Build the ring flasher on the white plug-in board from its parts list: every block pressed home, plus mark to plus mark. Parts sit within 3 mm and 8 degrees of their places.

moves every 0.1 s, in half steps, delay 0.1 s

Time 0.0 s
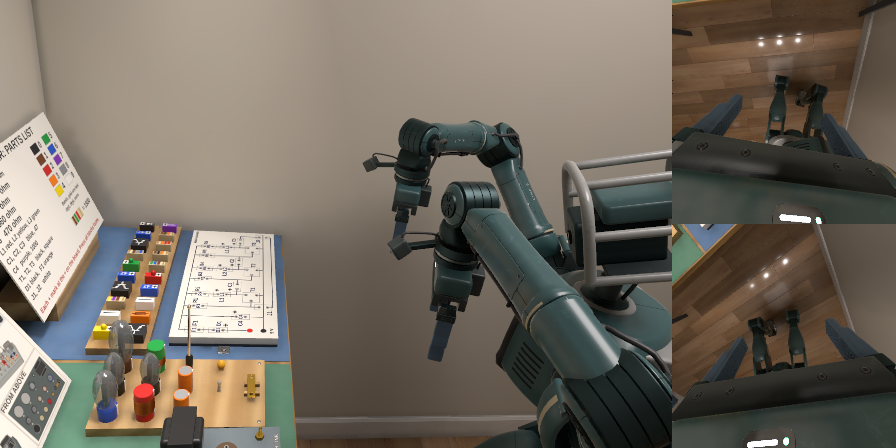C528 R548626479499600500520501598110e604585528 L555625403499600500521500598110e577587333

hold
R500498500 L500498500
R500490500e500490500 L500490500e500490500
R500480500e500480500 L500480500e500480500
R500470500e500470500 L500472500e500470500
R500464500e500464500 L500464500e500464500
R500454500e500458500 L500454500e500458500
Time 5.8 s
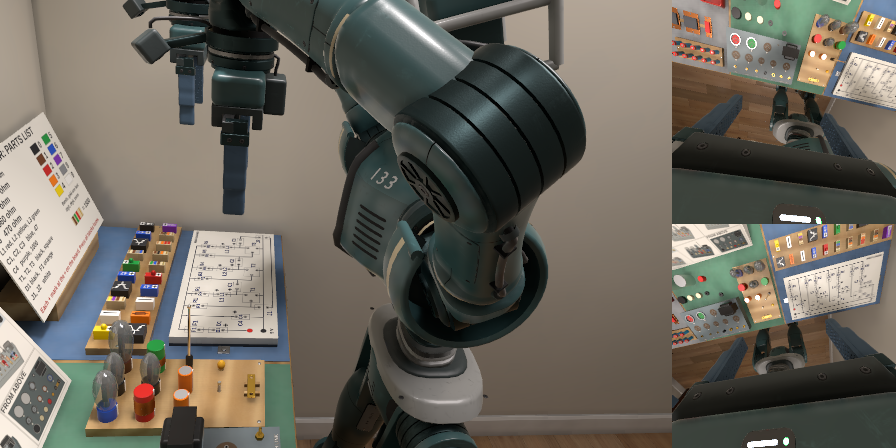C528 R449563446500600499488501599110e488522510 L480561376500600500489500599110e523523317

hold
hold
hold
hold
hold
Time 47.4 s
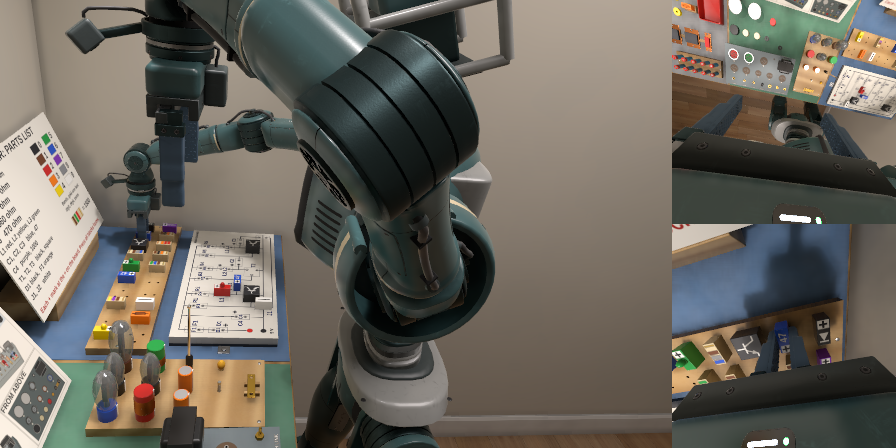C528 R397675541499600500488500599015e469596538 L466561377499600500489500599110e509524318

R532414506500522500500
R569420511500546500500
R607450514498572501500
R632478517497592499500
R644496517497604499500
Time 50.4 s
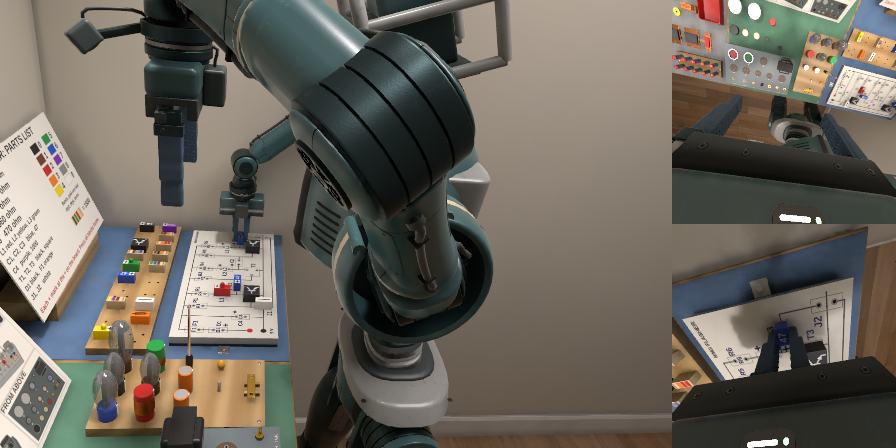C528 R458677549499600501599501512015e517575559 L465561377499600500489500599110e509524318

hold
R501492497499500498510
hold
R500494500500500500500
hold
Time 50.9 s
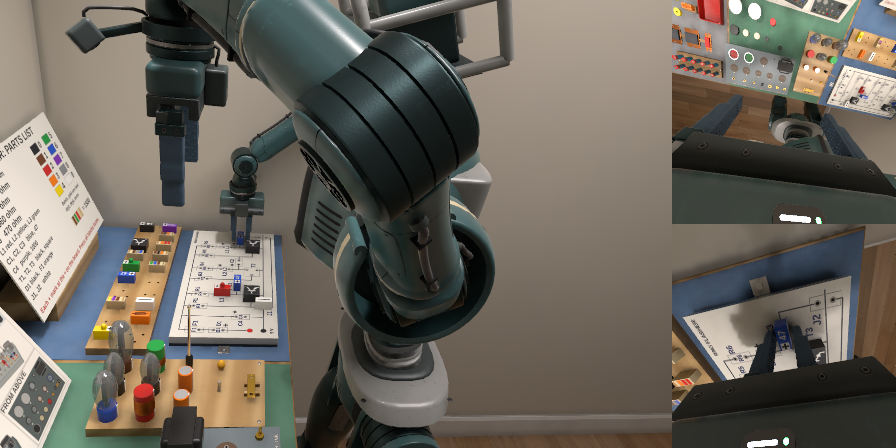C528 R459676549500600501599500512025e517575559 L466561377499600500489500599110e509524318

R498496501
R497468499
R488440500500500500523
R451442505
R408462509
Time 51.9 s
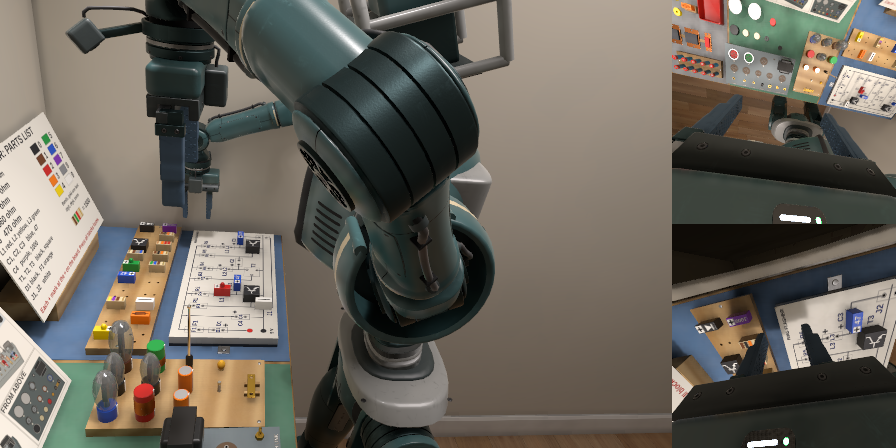C528 R426664552500600500599500512048e499583556 L466561377499600500489500599110e509524318

R411522510
R448536505501500502500
R479540504
R496528505
R501512502
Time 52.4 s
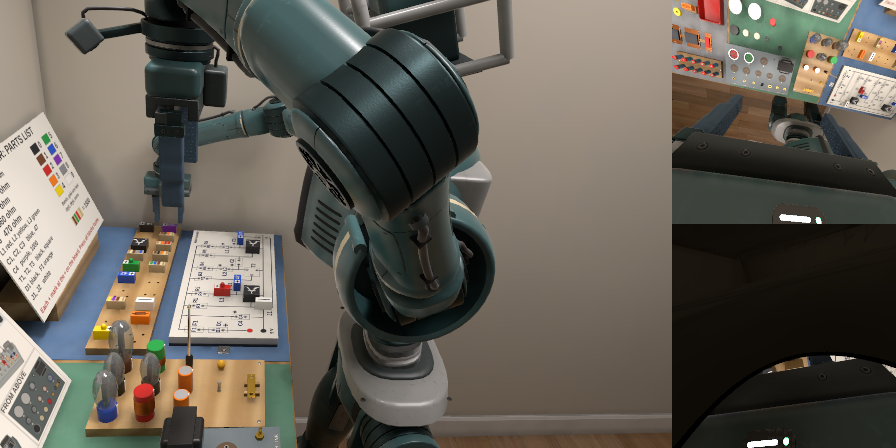C528 R410671553499600500599501512048e481590548 L466561377499600500489500599110e509524318

hold
hold
R499520503
R500538504
R501536502
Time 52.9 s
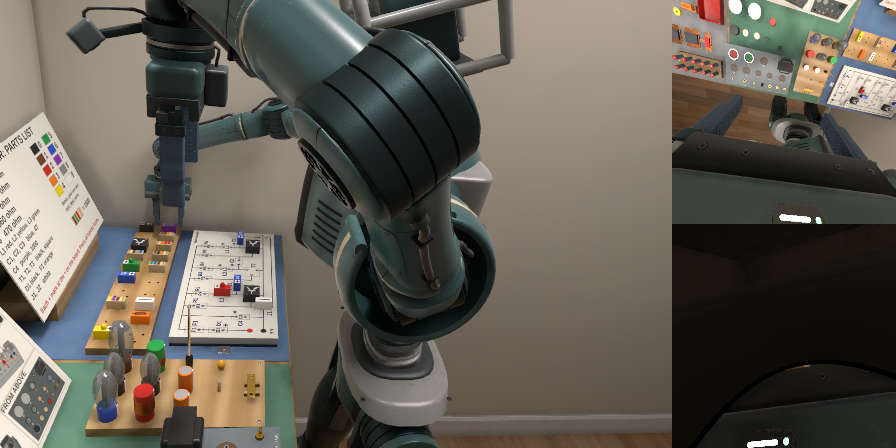C528 R411676554499600500599501512048e480592547 L466561377499600500489500599110e509524318

R500520500500500500460
R500506500500500500460
R500502500500500500460
R498500501500500500464
R500494500
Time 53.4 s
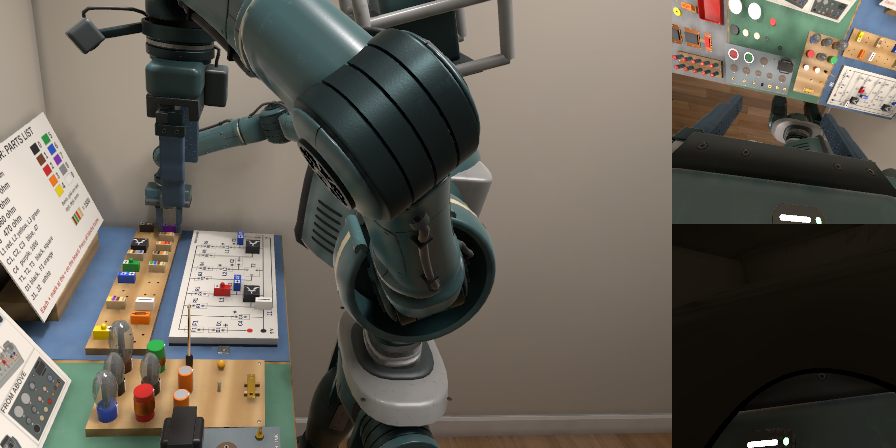C528 R410678554499600500599501512035e479593546 L466561377499600500489500599110e509524318

R500464500
R502430496
R519414474
R538420445
R560450416
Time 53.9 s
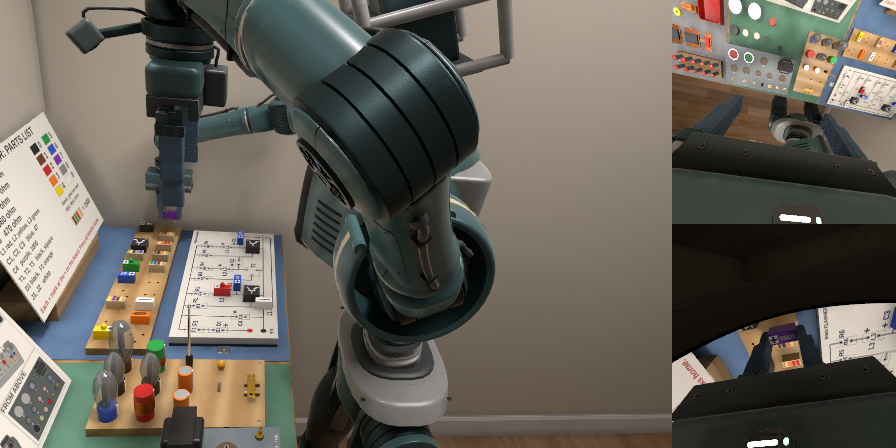C528 R413664550499600501599501512035e484588550 L466561377499600500489500599110e509524318

R575480395
R583498385
R583500382
R583500382
R582500383
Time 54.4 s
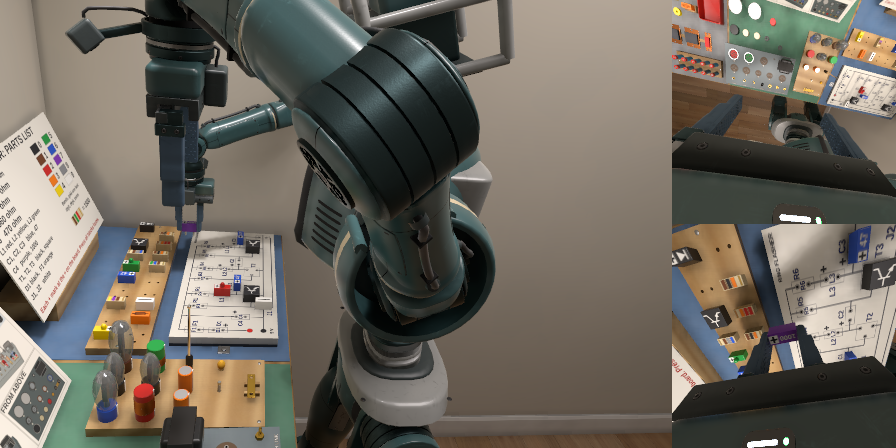C528 R432660523499600501599501512035e496583555 L466561377499600500489500599110e508524318

R582502383
R582502383e477506494
R583500382
R582498383
R581502386
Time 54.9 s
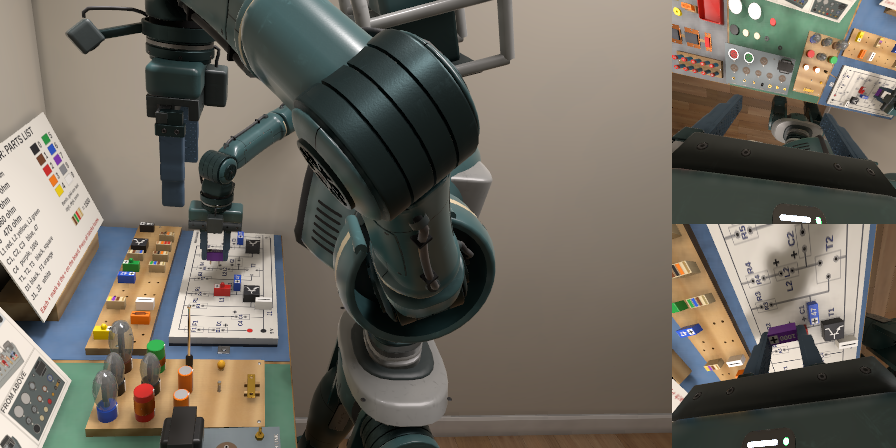C528 R454660492499600501599501512035e493585554 L466561377499600500489500599110e508524318

R576504392499500498500
R558514417
R537522447
R527528464
R520534473e490550478
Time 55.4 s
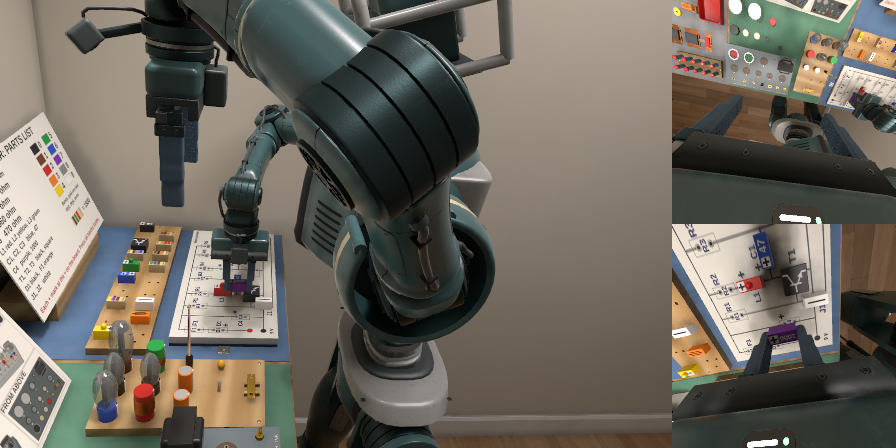C528 R469664470499600500599501512035e476597543 L466561377499600500489500599110e509524318

R512544485e503546486
R504540495e508530495
R498522501
hold
hold
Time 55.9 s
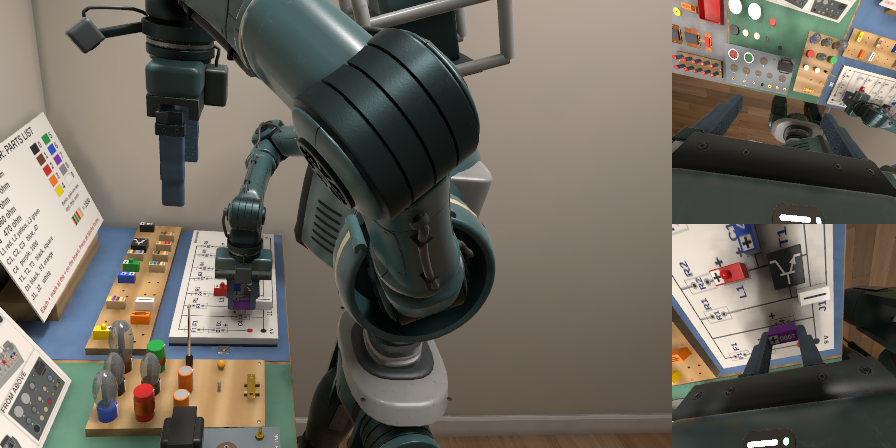C528 R471671468499600500599501512035e477604542 L466561377499600500489500599110e509524318

hold
R500506500
R501512497
R501516497
R499516498
R500526500
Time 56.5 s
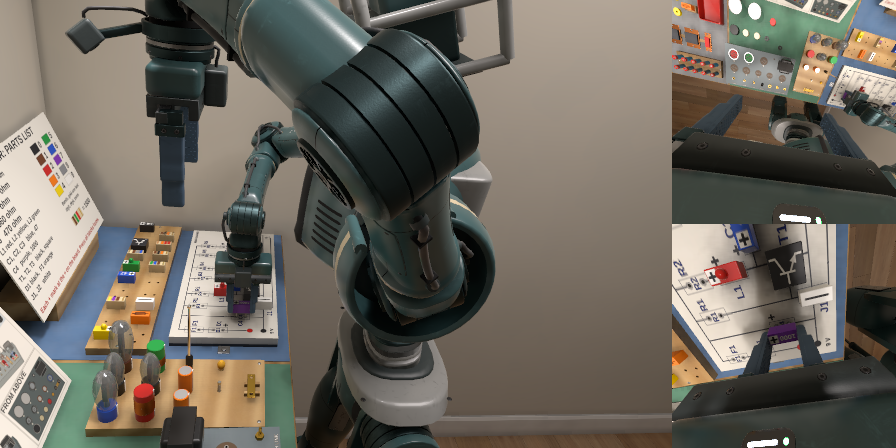C528 R471674468499600501599501512035e477605541 L466561377499600500489500599110e509524318

R500534500
R502538499
R502538499
R502516499
R502496499
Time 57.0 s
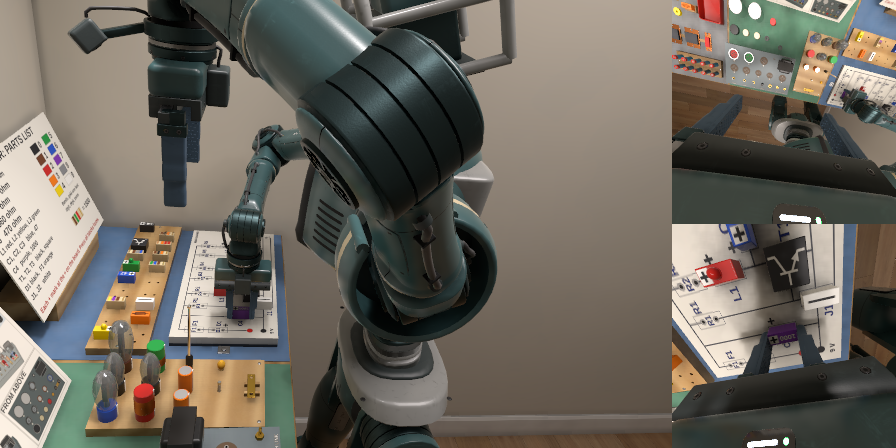C528 R471677468499600501599501512035e477607540 L466561377499600500489500599110e508523318

R502492499
hold
R502492499
hold
R502492499500500500510
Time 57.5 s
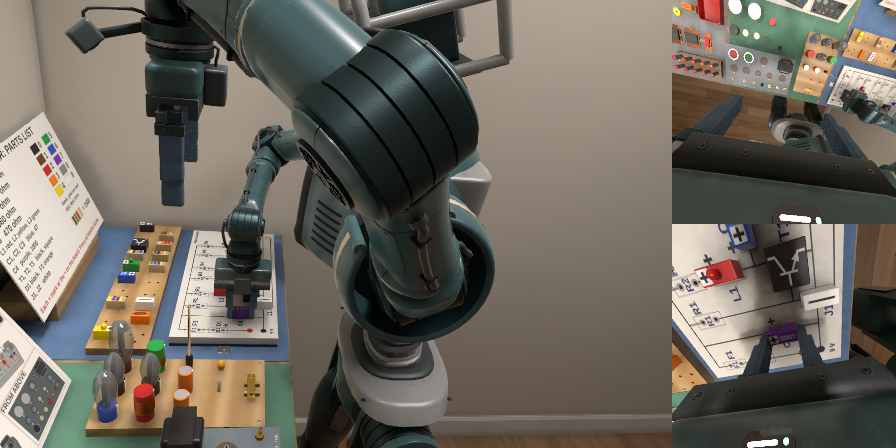C528 R471677468499600500599501512035e477607541 L466561377499600500489500599110e509524318

hold
hold
hold
R498496501
R497468502
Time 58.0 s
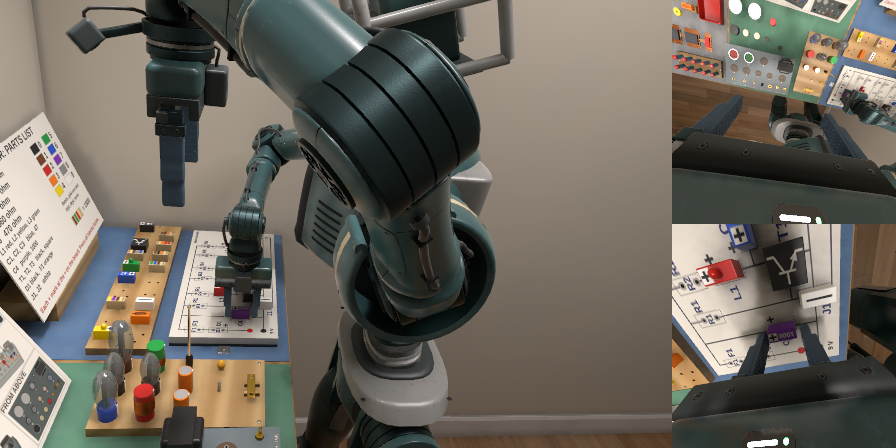C528 R471676468499600500599501512045e477606541 L466561377499600500489500599110e509524318

R487440501500500500503
R446442504e482464502
R403462508e475466495
R375482509
R370494508
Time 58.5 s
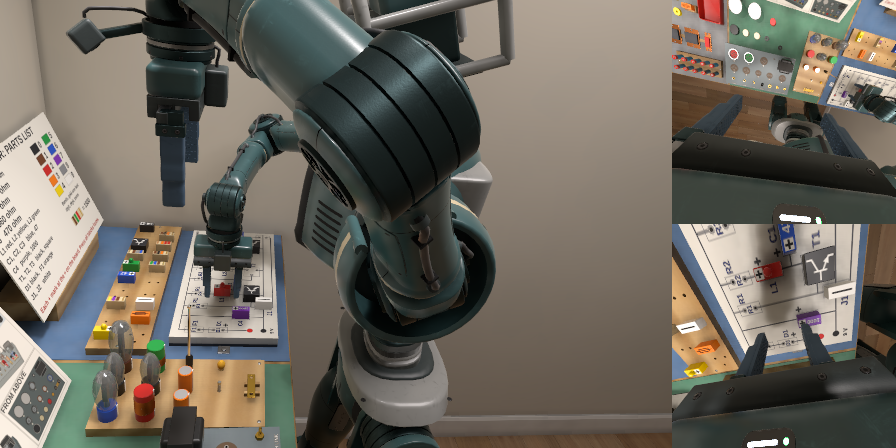C528 R454664469499600500599501512048e473599541 L466561377499600500489500599110e509524318

R370500508
R371504510
R387512509e464500466
R407524507
R444534502
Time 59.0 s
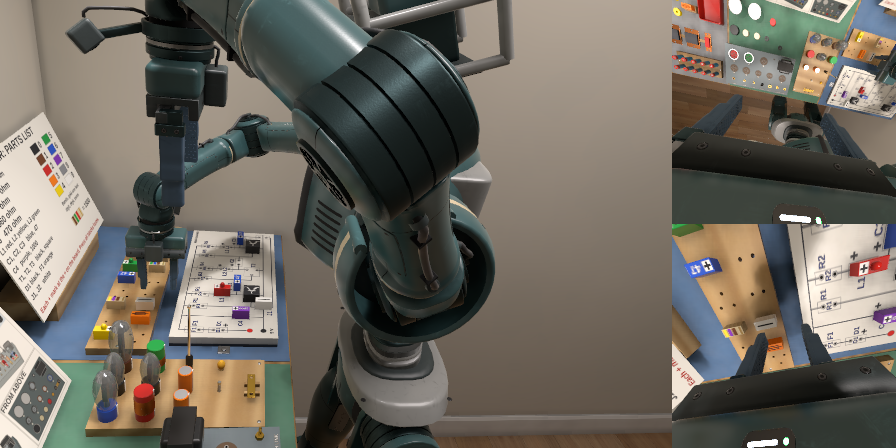C528 R425666471500600500599500512048e466599534 L466561377499600500489500599110e509524318

R475540502
R496530500
hold
hold
hold
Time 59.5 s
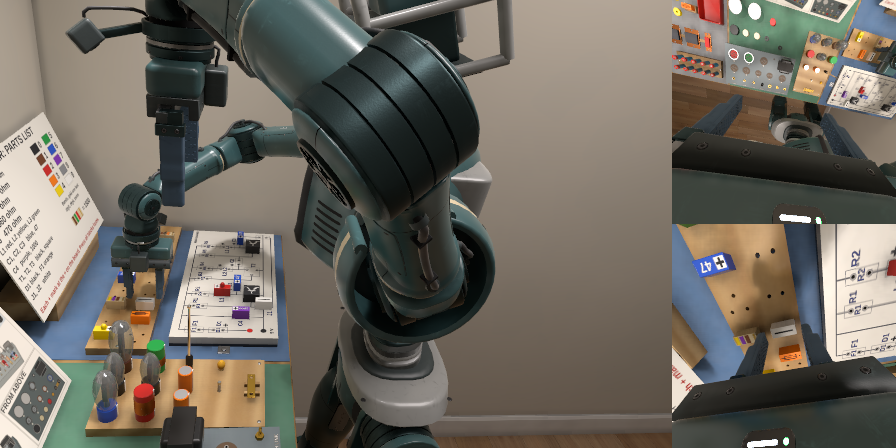C528 R420672471499600500599501512048e463602531 L466561377499600500489500599110e509524318

R498520501
R498536501
R500536500
R502520499500500500460
R502508499500500500460
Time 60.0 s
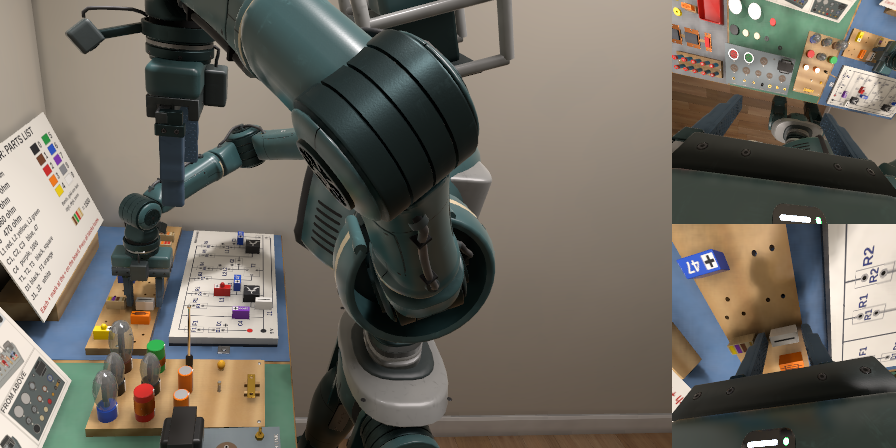C528 R420678471499600500599501512043e463604529 L466561377499600500489500599110e509524318

R500502500500500500460
R500500500500500500464
R500494500
R500464500
R502430506
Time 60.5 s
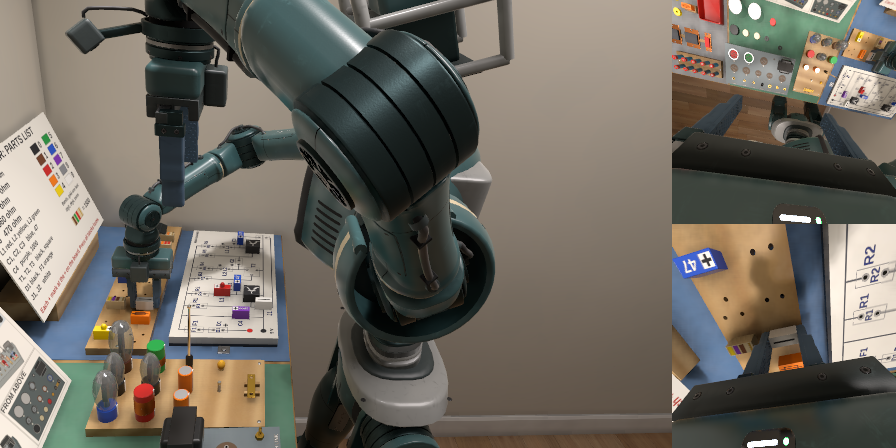C528 R420677471499600500599500512035e464604529 L466561377499600500489500599110e509524318

R513412525e516456535
R531420552e537454554
R551448583e565454572
R567478607
R573496617
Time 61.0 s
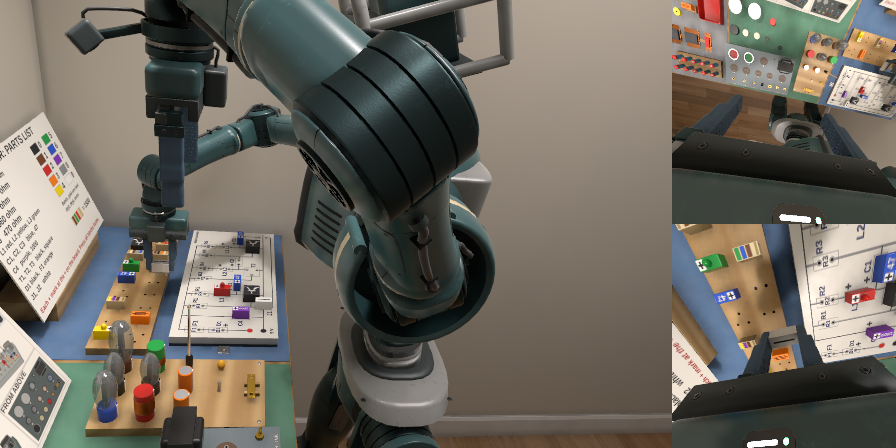C528 R428660484499600500599501512035e471595540 L466561377499600500489500599110e508524318

R572500615
R573500617
R573500617
R573500617
R572500615
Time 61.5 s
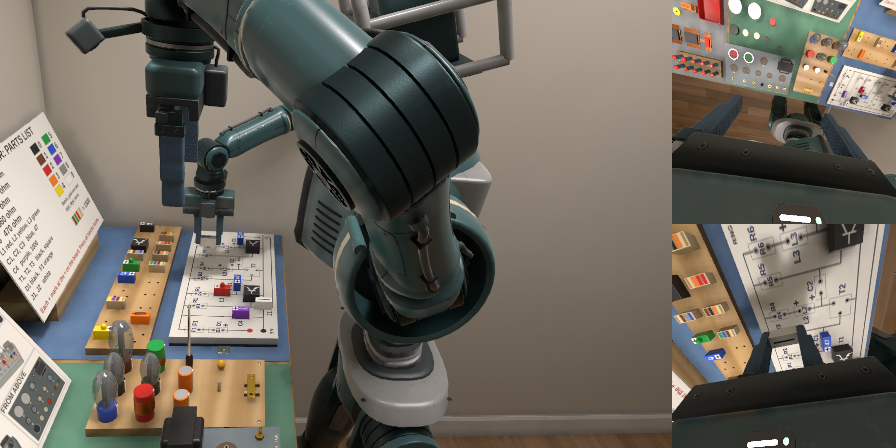C528 R448660518499600500599501512035e507579558 L466561377499600500489500599110e509524318

R570500617
R571500618e597448495
R570502617e586456490
R569506610e572464487
R557522592
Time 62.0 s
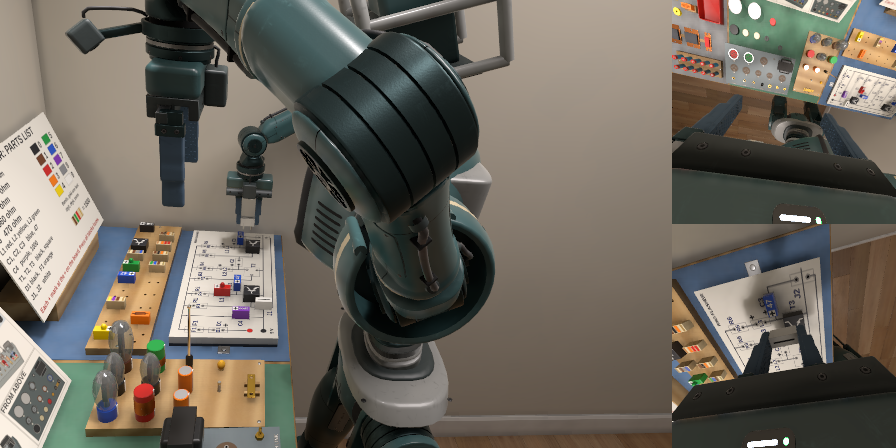C528 R465660545499600500599501512035e527568558 L466561377499600500489500599110e509524318

R543542570
R522552538
R506548513
R500530500
hold
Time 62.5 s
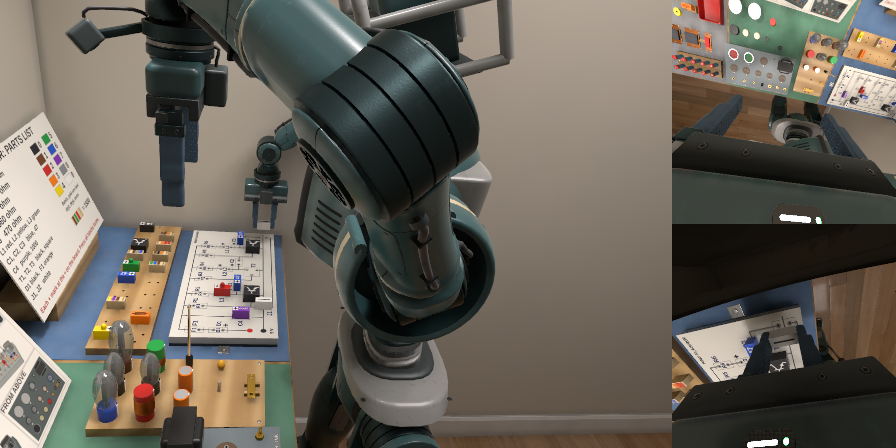C528 R473671558499600500599501512035e530567557 L466561377499600500489500599110e509524318

hold
R500500500
R500502500
R500512500
R500524500
R500534500
